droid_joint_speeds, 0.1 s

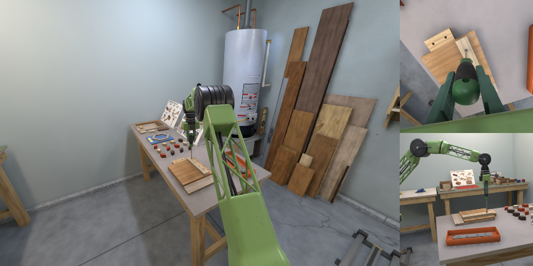R joints -3 44 65 0 71 -8, 1022 52 202, 0 0 -100, 20 -98 0, 33. Torso joints 552. Base. Camera 31 178 670, 91 -17 -38, -19 -98 0

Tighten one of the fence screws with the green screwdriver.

[0.00, 0.00, -0.01, -0.02, 0.01, 1.53, 0.77, 0.000, 0.000, 0.000, 0.00]
